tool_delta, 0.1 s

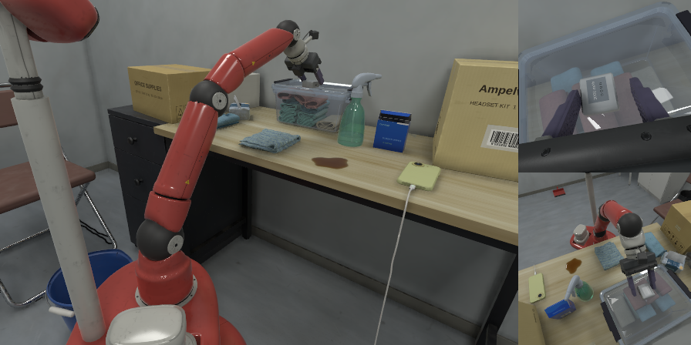R 195 145 1159, 49 67 56, 75 0 -66, 64. Camera 1062, 1 41 91, 100 -2 0

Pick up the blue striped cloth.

R494500461500496500500
